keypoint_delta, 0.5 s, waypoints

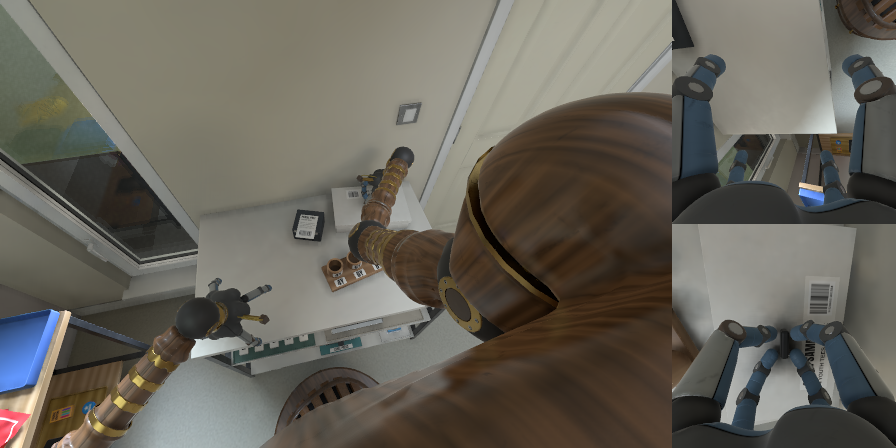R 156 956 774, -28 95 10, 60 9 79, 34, tips 0 -27 179, 27 0 179, 0 26 179, -26 0 179. L -297 848 257, -6 94 33, 61 30 -73, 195, tips 0 110 179, 110 0 179, 0 -110 179, -110 0 179. Base. Camera 1051, 0 83 56, 100 0 0

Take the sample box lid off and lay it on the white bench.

R500501500506502508494500493t500505500i495500500m500495500r504500500 L500500500 B500500500
